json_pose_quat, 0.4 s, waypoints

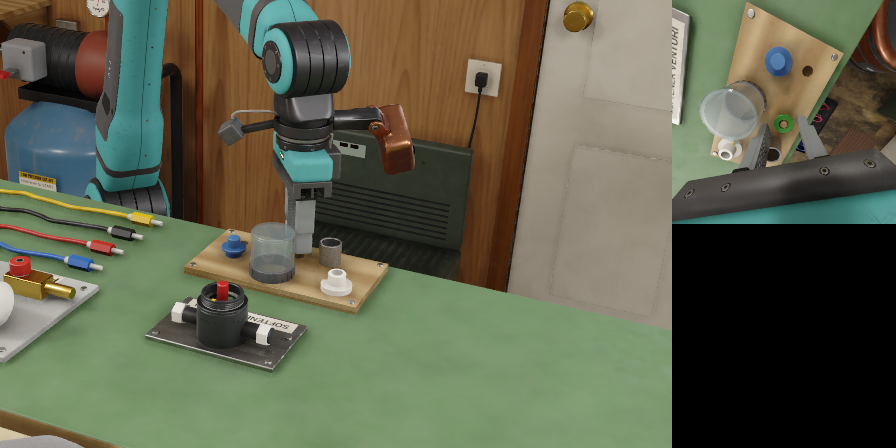R 754 52 38, 0 0 -100, -99 16 0, 39. Camera 1758 -391 566, -81 40 -42, 42 91 6
{"arm": {"position": [0.754, 0.052, 0.038], "rotation": [0.000, -0.649, 0.761, 0.001], "gripper": 0.039}}

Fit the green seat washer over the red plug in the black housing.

{"arm": {"position": [0.754, 0.052, 0.030]}}
